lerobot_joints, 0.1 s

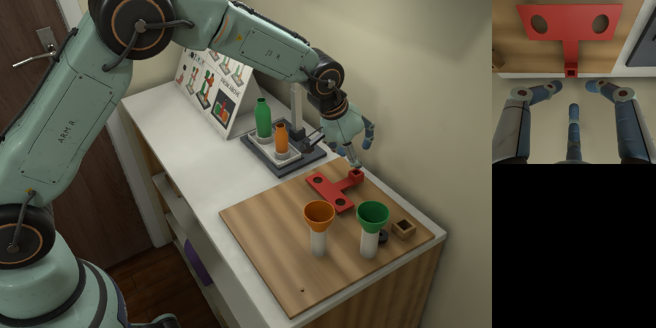R joints 4 30 88 2 29 -64, 625 -49 99, 39 -3 -92, 49 85 18, 42, tips 0 -29 146, 25 14 146, -25 14 147. Torso joints 213. Base. Camera 115 -603 714, 31 70 -65, 87 -48 -11
{"j1.pos": 4.5, "j2.pos": 30.3, "j3.pos": 88.1, "j4.pos": 1.9, "j5.pos": 28.6, "j6.pos": -64.1, "grip.pos": 30, "thumb_x.pos": 0.0, "thumb_y.pos": -29.3, "thumb_z.pos": 146.4, "index_x.pos": 25.1, "index_y.pos": 14.5, "index_z.pos": 146.4, "middle_x.pos": -25.2, "middle_y.pos": 14.5, "middle_z.pos": 146.7, "t1.pos": 212.7, "forward.pos": 0.0, "left.pos": 0.0, "turn_left.pos": 0.0}

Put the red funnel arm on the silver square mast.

{"j1.pos": 4.9, "j2.pos": 32.3, "j3.pos": 88.9, "j4.pos": 1.6, "j5.pos": 25.9, "j6.pos": -65.0, "grip.pos": 30, "thumb_x.pos": 0.0, "thumb_y.pos": -29.3, "thumb_z.pos": 146.4, "index_x.pos": 24.7, "index_y.pos": 14.7, "index_z.pos": 146.6, "middle_x.pos": -25.1, "middle_y.pos": 14.4, "middle_z.pos": 146.7, "t1.pos": 212.7, "forward.pos": 0.0, "left.pos": 0.0, "turn_left.pos": 0.0}
